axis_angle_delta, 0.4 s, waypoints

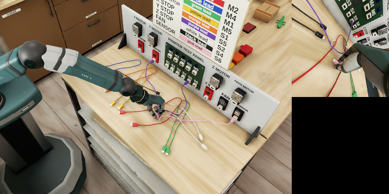R 561 529 15, 28 -10 -95, 38 93 1, 0, tips 16 38 124, 16 59 126, 7 45 66. Base. Camera 1023 33 1009, -45 42 -78, 69 73 -1

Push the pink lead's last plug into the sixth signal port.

position: -0.8 -0.4 -0.6; rotation: -0.21 -0.68 0.71 21.4; thumb: 0.0 0.4 -0.1; index: 0.1 -0.9 -0.2; middle: 0.0 0.0 0.0
base: 0.0 0.0 0.0
